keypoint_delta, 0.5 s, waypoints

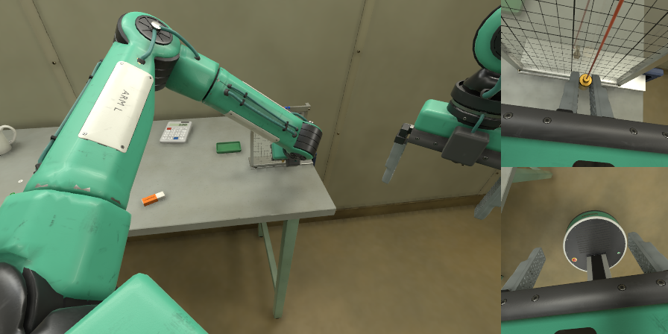R 267 256 270, 0 100 0, 79 0 -61, 110. L 105 467 650, -10 71 70, 99 1 13, 15. Camera 524, 0 62 79, 100 0 0

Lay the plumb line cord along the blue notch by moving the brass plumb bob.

R500500500500500500500500500 L500500500515500502485500498
